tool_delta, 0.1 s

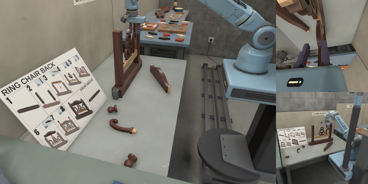R -32 297 1158, 0 100 5, -96 -1 27, 34. Base. Camera 573, 1 53 85, 100 -1 0

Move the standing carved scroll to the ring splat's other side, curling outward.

R500501519502500501500
